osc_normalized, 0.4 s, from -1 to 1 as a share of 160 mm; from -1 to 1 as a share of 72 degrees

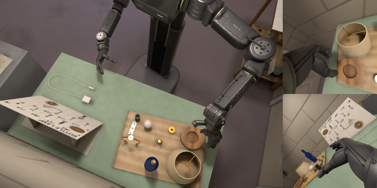R 397 -87 143, 23 97 -3, 97 -23 1, 81, tips 13 -9 104, 18 87 105, 3 88 105, -10 88 102, -24 86 87. L 467 536 185, -11 -18 -98, -52 -83 21, 46, tips 13 -10 104, 20 -69 106, 5 -69 105, -8 -34 56, -18 -33 50. Base. Camera 789 371 1126, -33 -20 -92, -56 83 2

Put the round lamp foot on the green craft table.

[0.000, 0.000, 0.000, 0.000, 0.000, 0.000, -1.00, 0.000, 0.000, 0.000, 0.000, 0.000, 0.000, 0.000, 0.000, 0.000, 0.000, 0.000, 0.000, 0.000, 0.000, 0.000, -0.024, 0.118, -0.430, 0.000, 0.000, 0.000, -0.16, 0.000, 0.000, 0.000, 0.000, 0.000, 0.000, 0.000, 0.000, 0.000, 0.000, 0.000, 0.000, 0.000, 0.000, 0.000, 0.000, 0.000, 0.000]
